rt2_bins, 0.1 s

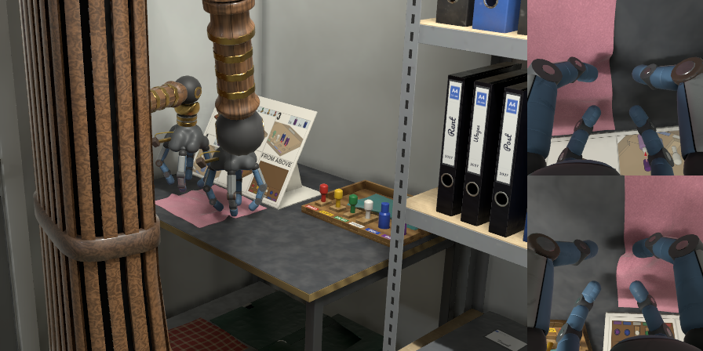R 343 212 43, 2 -7 -100, 56 83 -5, 68, tips 0 -44 179, 44 0 179, 0 44 179, -44 0 179. L 301 458 43, -1 7 -100, -83 56 5, 68, tips 0 44 179, 44 0 179, 0 -44 179, -44 0 179. Base. Camera -583 -1586 841, 46 82 -33, 87 -49 1

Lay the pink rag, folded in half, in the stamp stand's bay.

0 128 128 125 128 128 128 166 128 128 128 128 128 128 128 128 128 128 128 128 128 127 125 128 128 128 165 128 128 128 128 128 128 128 128 128 128 128 128 128 128 128
